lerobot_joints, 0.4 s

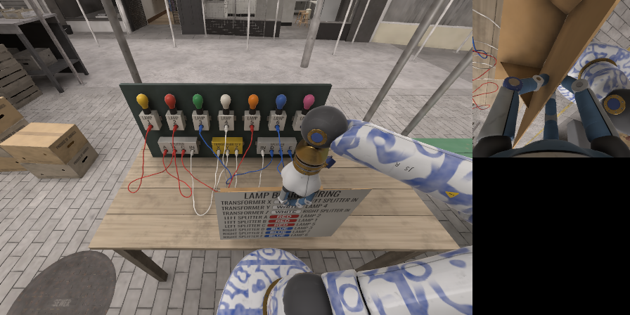R joints 91 53 135 129 146 -93 57, 282 2 330, 0 2 -100, -100 3 0, 0, tips 0 -11 144, 6 1 145, -4 1 146. Torso joints 568. Base. Head 0 46. Camera 20 152 774, 70 0 -72, 0 -100 0
{"j1.pos": 91.0, "j2.pos": 53.2, "j3.pos": 134.6, "j4.pos": 128.7, "j5.pos": 145.6, "j6.pos": -92.9, "j7.pos": 56.7, "grip.pos": 0, "thumb_x.pos": 0.0, "thumb_y.pos": -11.3, "thumb_z.pos": 143.5, "index_x.pos": 5.6, "index_y.pos": 0.8, "index_z.pos": 145.2, "middle_x.pos": -3.8, "middle_y.pos": 1.2, "middle_z.pos": 145.7, "t1.pos": 568.4, "forward.pos": 0.0, "left.pos": 0.0, "turn_left.pos": 0.0, "pan.pos": 0.0, "tilt.pos": 45.9}

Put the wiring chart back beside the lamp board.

{"j1.pos": 91.2, "j2.pos": 53.4, "j3.pos": 134.9, "j4.pos": 128.7, "j5.pos": 145.5, "j6.pos": -93.0, "j7.pos": 56.6, "grip.pos": 22, "thumb_x.pos": 0.0, "thumb_y.pos": 9.3, "thumb_z.pos": 130.1, "index_x.pos": -25.7, "index_y.pos": -14.8, "index_z.pos": 116.3, "middle_x.pos": 27.3, "middle_y.pos": -15.7, "middle_z.pos": 114.5, "t1.pos": 568.5, "forward.pos": 3.7, "left.pos": 74.1, "turn_left.pos": 0.0, "pan.pos": -0.2, "tilt.pos": 45.9}
